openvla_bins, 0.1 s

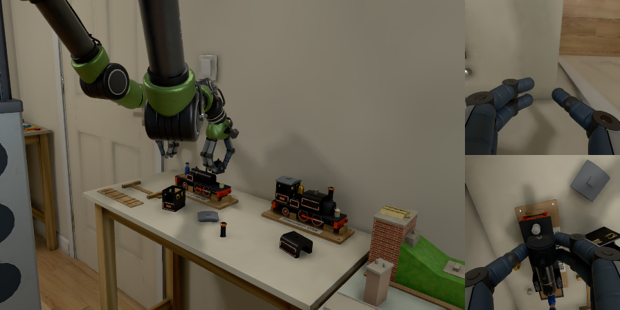R -44 33 1169, -4 97 23, -72 13 -68, 29, tips 0 -24 145, 12 22 147, -12 23 146. L -256 -8 1448, -4 97 25, -72 -20 67, 22, tips 0 21 146, 12 -19 146, -12 -19 146. Base. Camera 452, 4 -97 -25

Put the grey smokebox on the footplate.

128 128 128 128 128 128 30 128 128 128 128 128 128 128 128 128 128 128 128 128 128 128 45 128 128 128 128 128 128 128 128 128 128 128 128
